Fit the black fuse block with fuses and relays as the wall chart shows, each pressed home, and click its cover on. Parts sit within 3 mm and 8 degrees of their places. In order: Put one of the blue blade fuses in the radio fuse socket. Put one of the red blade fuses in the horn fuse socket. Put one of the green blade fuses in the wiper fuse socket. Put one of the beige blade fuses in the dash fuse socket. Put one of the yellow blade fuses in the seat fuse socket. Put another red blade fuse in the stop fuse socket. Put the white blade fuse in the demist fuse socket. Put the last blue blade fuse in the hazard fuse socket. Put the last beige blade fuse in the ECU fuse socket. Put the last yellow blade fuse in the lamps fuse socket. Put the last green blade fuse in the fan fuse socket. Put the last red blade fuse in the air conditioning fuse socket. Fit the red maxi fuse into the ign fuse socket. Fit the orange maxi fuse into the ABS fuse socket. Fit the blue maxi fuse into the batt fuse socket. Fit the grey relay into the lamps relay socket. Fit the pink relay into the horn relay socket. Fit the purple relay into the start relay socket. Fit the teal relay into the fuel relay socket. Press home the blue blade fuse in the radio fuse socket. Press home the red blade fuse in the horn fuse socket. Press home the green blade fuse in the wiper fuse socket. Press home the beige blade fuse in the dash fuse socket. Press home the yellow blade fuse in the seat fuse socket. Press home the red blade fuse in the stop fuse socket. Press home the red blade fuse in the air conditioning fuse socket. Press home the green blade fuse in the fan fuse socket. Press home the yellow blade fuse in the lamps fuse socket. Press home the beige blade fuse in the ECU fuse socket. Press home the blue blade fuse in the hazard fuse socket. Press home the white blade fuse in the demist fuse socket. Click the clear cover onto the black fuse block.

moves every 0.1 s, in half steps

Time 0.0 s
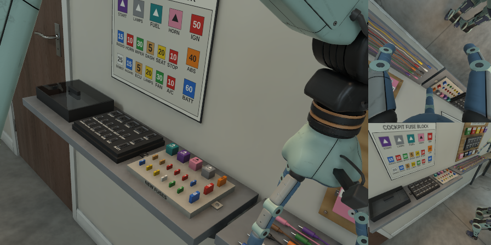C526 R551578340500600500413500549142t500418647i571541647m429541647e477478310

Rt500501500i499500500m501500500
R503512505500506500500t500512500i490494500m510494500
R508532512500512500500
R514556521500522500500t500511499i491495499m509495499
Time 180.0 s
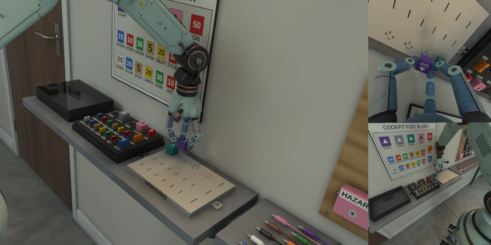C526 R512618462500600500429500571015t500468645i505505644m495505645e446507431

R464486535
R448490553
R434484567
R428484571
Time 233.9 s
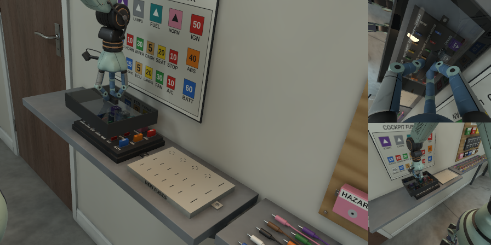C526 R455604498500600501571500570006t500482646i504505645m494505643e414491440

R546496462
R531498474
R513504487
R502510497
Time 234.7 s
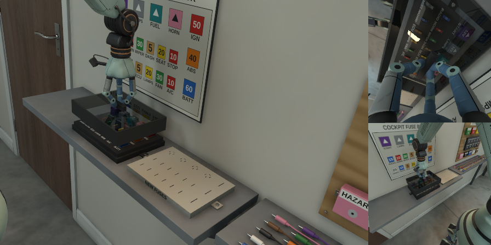C526 R461606493500600501571500571006t500482646i504505645m494505643e417491438

hold
R500512503497498500500
R500524503
R500528503497498500500
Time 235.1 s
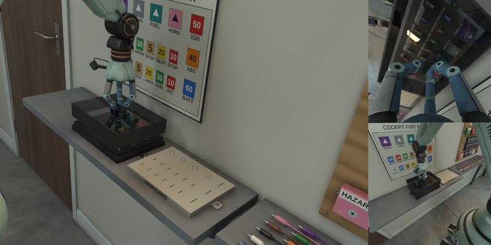C526 R461610493500600499570501571006t500482646i504505645m494505643e418492440

R500524500
R500520500
R500514500t500534476i467475461
R500512500
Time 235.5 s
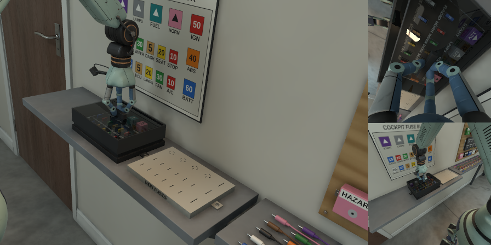C526 R461614493500600499570501572006t500482646i504505645m494505643e419494442

R500512500
R500512500
R500512500
R500514500
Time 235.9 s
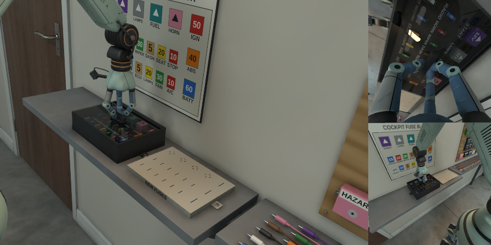C526 R461617493500600499570501572006t500482645i504505645m494505643e420496443

R498518499i465477459m533479465
R500524500
R500530500t500534477
R500530500
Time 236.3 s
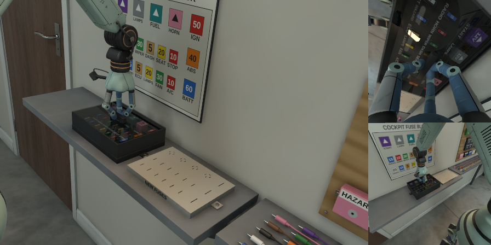C526 R461618493500600499570500572005t500482645i504505645m495506643e421496444

hold
hold
R501518498t500518491i479486483m519488486
R500506500t500500499i499500500m501500500
R502502501500500500500t500498500i501501500m498501500
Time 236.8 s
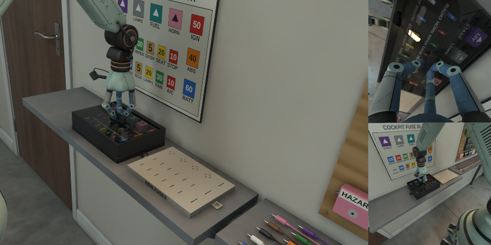C526 R461617493500600499570501572009t500480645i505506646m493506644e421496444

R500502500t500496500i503502500m497502500
R500500500t500490500i513507500m489506501
R500498500t500485501i518508500m485507502
Rt500490501i517507501m485506503
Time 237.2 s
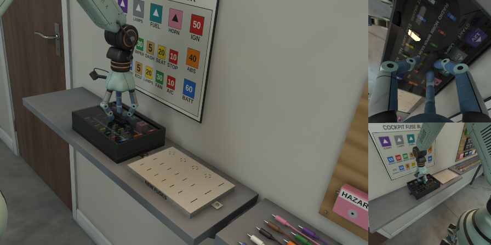C526 R461617493500600499570501572034t500468646i518512646m482512645e420496443

R500496500t500499501i511504501m490504502
R500490500
R500484500
R500472500m498501500
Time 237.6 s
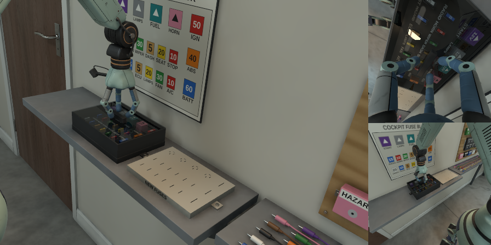C526 R461614493500600499570500572043t500470646i525515646m476515646e420495443

R500458497t500501500i501500500
R489444488
R477434477
R463428463
